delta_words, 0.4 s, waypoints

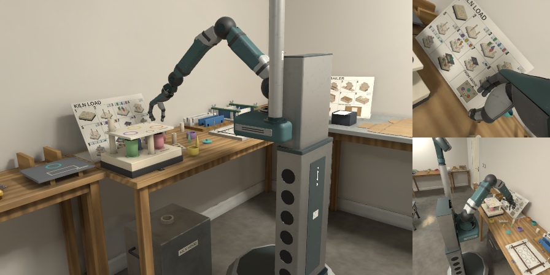R -265 374 1832, -1 100 0, -88 -1 47, 43, tips 15 18 124, 21 76 126, 4 76 126. Base. Camera 1326, -1 25 97, 100 3 0

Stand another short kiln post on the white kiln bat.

R right 71 down 45 away 63 cw 8 tipright 1 close 1t500500500i500499500m500500500 B500500500
